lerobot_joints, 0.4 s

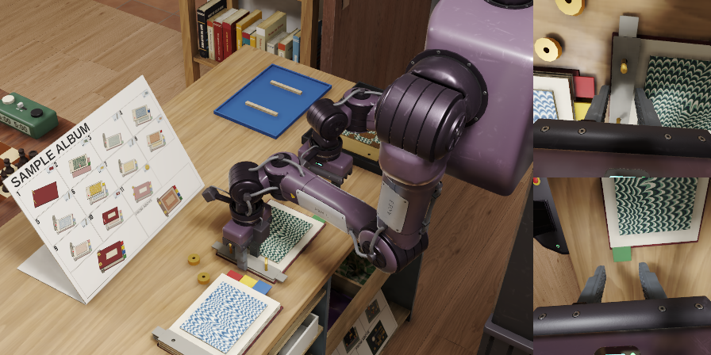R joints -5 -1 -16 96 -45 -93 -29, 377 -70 70, 0 0 -100, 100 0 0, 45. L joints 3 -9 -15 79 54 -80 142, 432 138 21, -1 0 -100, 0 -100 0, 35. Torso joints 927. Base. Camera -227 1034 1204, 43 -63 -65, -83 -56 0
{"right_j1.pos": -4.6, "right_j2.pos": -0.8, "right_j3.pos": -16.2, "right_j4.pos": 96.1, "right_j5.pos": -45.5, "right_j6.pos": -92.8, "right_j7.pos": -28.7, "right_grip.pos": 41, "left_j1.pos": 2.6, "left_j2.pos": -8.8, "left_j3.pos": -15.1, "left_j4.pos": 79.2, "left_j5.pos": 53.8, "left_j6.pos": -80.3, "left_j7.pos": 142.3, "left_grip.pos": 32, "t1.pos": 926.5, "forward.pos": 0.0, "left.pos": 0.0, "turn_left.pos": 0.0}

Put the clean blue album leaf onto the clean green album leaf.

{"right_j1.pos": -4.1, "right_j2.pos": -0.8, "right_j3.pos": -18.6, "right_j4.pos": 95.6, "right_j5.pos": -44.5, "right_j6.pos": -92.9, "right_j7.pos": -27.2, "right_grip.pos": 41, "left_j1.pos": 3.1, "left_j2.pos": -5.5, "left_j3.pos": -19.1, "left_j4.pos": 82.4, "left_j5.pos": 57.6, "left_j6.pos": -85.0, "left_j7.pos": 142.1, "left_grip.pos": 32, "t1.pos": 926.5, "forward.pos": -0.1, "left.pos": -0.1, "turn_left.pos": 0.0}
